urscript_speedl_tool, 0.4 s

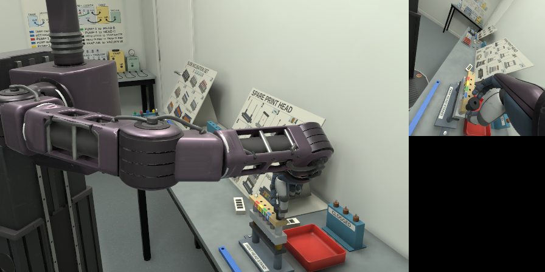R 141 403 713, -7 100 4, 1 -3 100, 32, tips 12 17 104, 20 62 105, 5 61 105, -8 34 55, -18 33 50. Base. Camera 559, -1 33 95, 100 3 0

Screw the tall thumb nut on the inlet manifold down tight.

speedl(in_tool([-0.001, 0.000, 0.001, 0.00, 0.00, 0.00]), a=5)
rq_move(183)
set_thumb([0.002, 0.012, 0.000])
set_index([0.000, -0.013, 0.000])
set_middle([0.001, -0.010, 0.000])
set_ring([0.000, 0.000, 0.000])
set_little([0.000, 0.000, 0.000])
set_base([0.000, 0.000, 0.000])
